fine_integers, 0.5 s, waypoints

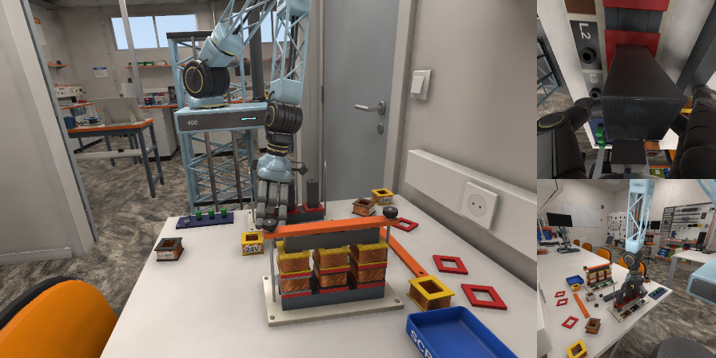R 458 174 52, 3 -23 -97, 100 3 2, 46, tips 0 -36 159, 30 111 168, 0 33 161, -30 109 169. Camera 1231 133 430, -94 7 -34, 9 99 -6
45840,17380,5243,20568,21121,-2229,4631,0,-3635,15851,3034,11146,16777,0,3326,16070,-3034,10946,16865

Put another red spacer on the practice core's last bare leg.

45875,17417,5178,20571,21123,-2224,4830,0,-3743,16049,3034,11166,16704,0,3427,16076,-3034,10958,16883
